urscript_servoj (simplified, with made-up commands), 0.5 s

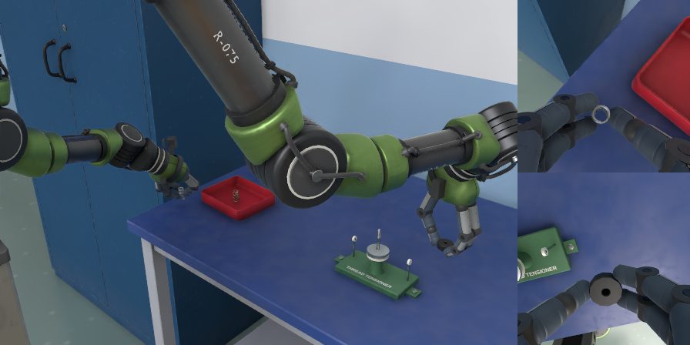R joints 16 23 68 39 -98 81, 589 -295 148, 0 0 -100, -6 -100 0, 17, tips 0 -18 145, 12 16 146, -12 17 146. L joints 22 -17 89 52 -38 59, 460 343 52, 48 38 -79, 62 -78 0, 8, tips 0 12 145, 12 -13 147, -12 -13 147. Torso joints 816. Base. Camera -198 -751 708, 57 69 -44, 76 -65 -3
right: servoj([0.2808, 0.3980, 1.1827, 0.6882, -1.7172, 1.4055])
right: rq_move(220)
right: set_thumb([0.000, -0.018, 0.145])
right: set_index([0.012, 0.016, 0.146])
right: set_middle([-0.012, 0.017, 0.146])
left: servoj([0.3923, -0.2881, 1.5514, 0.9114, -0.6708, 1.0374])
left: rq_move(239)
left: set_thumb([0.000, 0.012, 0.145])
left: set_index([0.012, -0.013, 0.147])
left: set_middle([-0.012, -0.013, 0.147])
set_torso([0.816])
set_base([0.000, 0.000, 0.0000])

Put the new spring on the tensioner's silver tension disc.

right: rq_move(250)
right: set_thumb([0.000, -0.007, 0.141])
right: set_index([0.012, 0.009, 0.144])
right: set_middle([-0.012, 0.009, 0.144])
left: servoj([0.3378, -0.3004, 1.5965, 0.8823, -0.6975, 1.0717])
left: rq_move(255)
left: set_thumb([0.000, 0.007, 0.144])
left: set_index([0.012, -0.009, 0.145])
left: set_middle([-0.012, -0.009, 0.146])
set_base([0.000, 0.000, -0.0001])
